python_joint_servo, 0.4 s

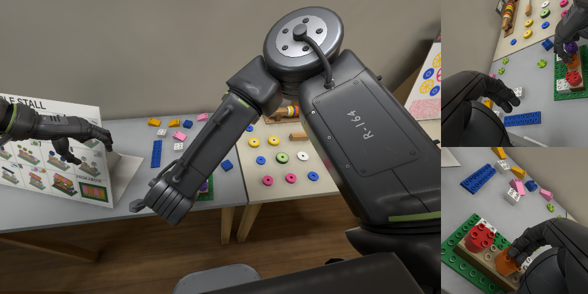R joints 111 -2 -119 125 63 -81 140, 362 50 67, 1 1 -100, 99 -12 0, 42, tips 13 12 104, 20 66 105, 5 66 105, -8 34 55, -18 32 49. L joints 132 77 -124 122 114 -56 -21, 423 238 202, 0 0 -100, -50 87 0, 54, tips 12 -6 104, 20 -73 105, 6 -73 105, -8 -34 55, -18 -33 50. Torso joints 606. Base. Head -10 50. Camera 128 -11 522, 63 -11 -77, -17 -98 0
right.servo_j([1.935, -0.041, -2.069, 2.184, 1.094, -1.410, 2.451])
right.gripper.move(0.042)
right.move_thumb(0.013, 0.012, 0.104)
right.move_index(0.020, 0.066, 0.105)
right.move_middle(0.005, 0.066, 0.105)
right.move_ring(-0.008, 0.034, 0.055)
right.move_little(-0.018, 0.032, 0.049)
left.servo_j([2.311, 1.337, -2.170, 2.129, 1.989, -0.982, -0.369])
left.gripper.move(0.054)
left.move_thumb(0.012, -0.006, 0.104)
left.move_index(0.020, -0.073, 0.105)
left.move_middle(0.006, -0.073, 0.105)
left.move_ring(-0.008, -0.034, 0.055)
left.move_little(-0.018, -0.033, 0.050)
torso.move(0.606)
base.move(0.000, 0.000, 0.000)
head.move(-0.175, 0.873)

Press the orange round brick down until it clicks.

right.servo_j([1.891, -0.056, -2.107, 2.157, 1.052, -1.399, 2.461])
right.gripper.move(0.043)
right.move_thumb(0.013, 0.011, 0.104)
right.move_index(0.020, 0.067, 0.106)
right.move_middle(0.006, 0.067, 0.105)
right.move_ring(-0.008, 0.034, 0.056)
right.move_little(-0.018, 0.033, 0.050)
left.servo_j([2.306, 1.330, -2.171, 2.119, 1.994, -0.980, -0.376])
